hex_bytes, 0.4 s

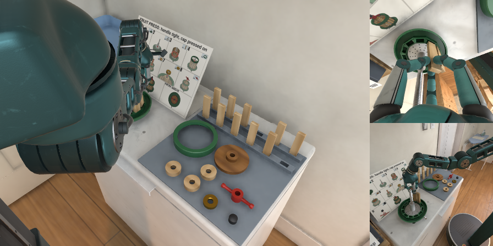R -168 634 847, -10 99 -9, -18 -10 -98, 9, tips 0 -12 151, 12 7 152, -12 7 152. Base. Camera 789, 1 71 71, 100 -1 0

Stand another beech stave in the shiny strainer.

8117A58C4800800800FFF800800800800800800800800800800800800
